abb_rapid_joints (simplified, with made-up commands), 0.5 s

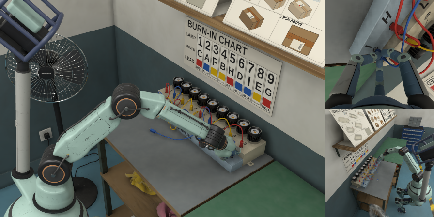R joints 34 31 82 59 40 -80, 620 -275 70, 63 14 -76, 76 8 65, 4, tips 0 -4 144, 11 5 146, -12 6 146. Torso joints 119. Base. Camera -354 -1086 1161, 49 65 -57, 80 -60 0
MoveAbsJ [33.7,31.3,82.1,58.6,40.0,-80.0], v10, fine, tool0;
g_MoveTo 4.0;
Set_thumb [0.0,-4.3,143.8];
Set_index [11.4,4.9,146.1];
Set_middle [-11.9,6.1,145.7];
Set_torso [118.8];
Set_base [0.0,0.0,0.0];

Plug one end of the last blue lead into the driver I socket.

MoveAbsJ [35.8,37.6,72.9,56.3,51.8,-87.3], v80, fine, tool0;
g_MoveTo 7.5;
Set_thumb [0.0,2.2,139.4];
Set_index [-16.4,-5.0,127.1];
Set_middle [14.8,-3.8,128.0];
Set_base [0.1,0.0,0.0];
